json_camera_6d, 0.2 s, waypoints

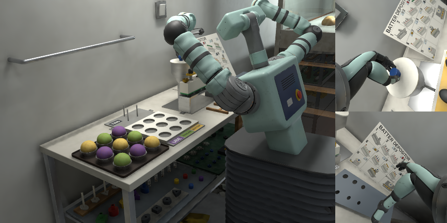R 387 -377 1800, 3 93 36, -75 -22 63, 81, tips 13 -32 89, 18 110 89, 3 111 91. L 66 -273 1661, 4 93 38, 36 34 -87, 19, tips 12 -23 104, 20 -54 105, 5 -54 105. Base. Camera 592, -4 -93 -37
{"right": {"position": [0.387, -0.377, 1.800], "rotation": [-0.666, 0.292, -0.686, -0.745, -0.219, 0.630], "gripper": 0.081, "thumb": [0.013, -0.032, 0.089], "index": [0.018, 0.110, 0.089], "middle": [0.003, 0.111, 0.091]}, "left": {"position": [0.066, -0.273, 1.661], "rotation": [0.932, -0.170, 0.320, 0.361, 0.339, -0.869], "gripper": 0.019, "thumb": [0.012, -0.023, 0.104], "index": [0.020, -0.054, 0.105], "middle": [0.005, -0.054, 0.105]}, "base": [0.000, 0.000, 0.000]}

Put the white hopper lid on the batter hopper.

{"right": {"position": [0.386, -0.377, 1.800], "rotation": [-0.666, 0.293, -0.686, -0.745, -0.219, 0.630], "gripper": 0.081, "thumb": [0.013, -0.031, 0.089], "index": [0.018, 0.110, 0.090], "middle": [0.003, 0.111, 0.090]}, "left": {"position": [0.065, -0.271, 1.661], "rotation": [0.932, -0.170, 0.321, 0.361, 0.339, -0.869], "gripper": 0.016, "thumb": [0.012, -0.022, 0.104], "index": [0.020, -0.055, 0.105], "middle": [0.005, -0.056, 0.105]}, "base": [0.000, 0.000, 0.000]}
